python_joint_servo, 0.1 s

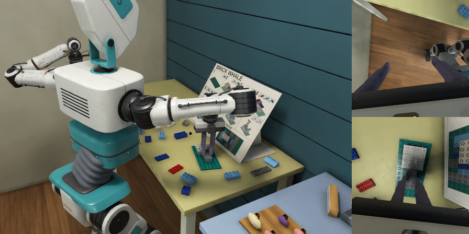R joints 107 55 -124 116 -89 68 7, 401 -262 821, 0 0 -100, 77 -64 0, 24. L joints 114 111 -88 134 -79 114 -155, 219 440 972, 0 0 -100, 0 -100 0, 128. Torso joints 322. Base. Camera -548 -873 1569, 68 58 -45, 65 -76 1
right.servo_j([1.876, 0.957, -2.173, 2.018, -1.557, 1.185, 0.130])
right.gripper.move(0.024)
left.servo_j([1.996, 1.946, -1.540, 2.341, -1.374, 1.982, -2.706])
left.gripper.move(0.128)
torso.move(0.322)
base.move(0.000, 0.000, 0.000)

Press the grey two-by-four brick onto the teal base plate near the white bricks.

right.servo_j([1.849, 0.950, -2.181, 2.011, -1.579, 1.162, 0.137])
right.gripper.move(0.000)
left.servo_j([1.995, 1.941, -1.541, 2.339, -1.373, 1.982, -2.702])
